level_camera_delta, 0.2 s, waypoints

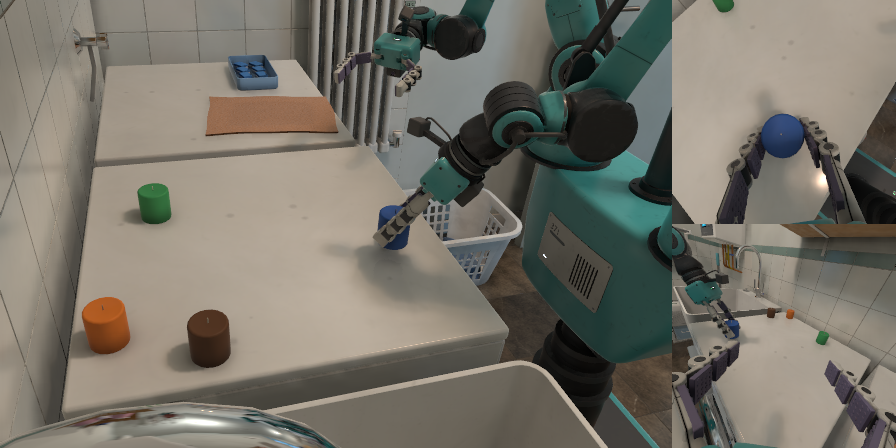R 76 359 1041, -48 24 -85, -87 1 49, 116. L 113 478 742, -49 84 25, 45 -1 90, 48. Camera 534, 3 54 84, 100 -5 0

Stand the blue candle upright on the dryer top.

R500500500500500500500 L501504501500500500490
